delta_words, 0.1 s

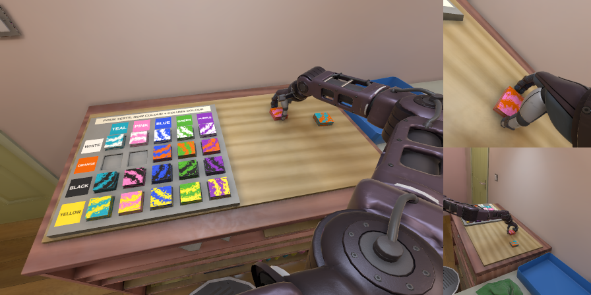R 213 467 575, 0 100 0, -24 0 97, 61, tips 13 3 105, 20 76 105, 5 76 105, -8 34 55, -18 33 50. Base. Head -31 50. Camera 1377, 0 76 65, 100 0 0

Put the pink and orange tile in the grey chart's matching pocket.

R down 1 close 14t500510500i500487500m500488500r500501500l500500500 B500500500
